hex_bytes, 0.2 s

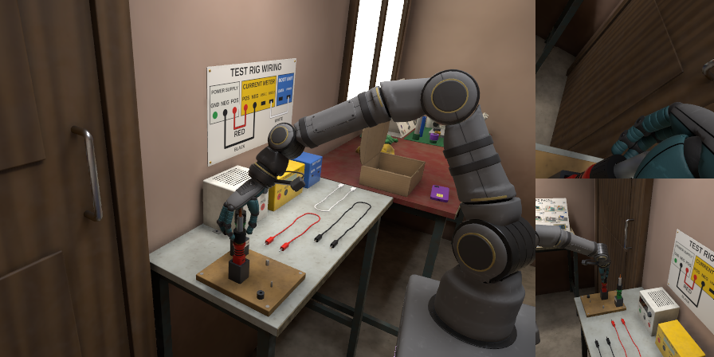R -38 422 715, 1 100 1, -91 1 -42, 29, tips 13 19 105, 20 60 105, 6 60 105. Base. Camera 559, 2 38 92, 100 -5 0

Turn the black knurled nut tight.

7FE80A7FE7F97E32B5A37800800800800800800800800800800800800
